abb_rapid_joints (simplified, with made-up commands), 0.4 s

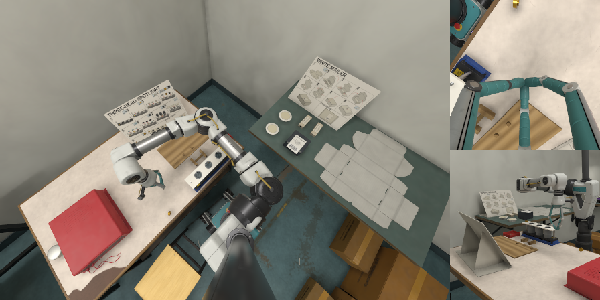R joints 102 9 -84 91 -86 97 -112, 463 119 158, 0 0 -100, 97 23 0, 0, tips 0 -6 199, 4 2 200, -6 2 199. Torso joints 250. Base. Camera 132 -42 987, 25 -25 -93, -70 -71 0
MoveAbsJ [101.8,9.4,-84.2,90.9,-86.0,96.5,-111.7], v10, fine, tool0;
g_MoveTo 0.0;
Set_thumb [0.0,-6.4,198.9];
Set_index [4.2,2.3,199.8];
Set_middle [-5.5,2.4,199.4];
Set_torso [249.8];
Set_base [0.0,0.0,0.0];

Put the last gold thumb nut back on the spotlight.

MoveAbsJ [100.0,4.8,-85.4,92.5,-87.5,94.7,-112.8], v100, fine, tool0;
g_MoveTo 33.6;
Set_thumb [0.0,-27.2,198.9];
Set_index [23.0,13.9,199.5];
Set_middle [-23.4,12.6,199.2];
Set_base [0.0,-0.4,0.0];
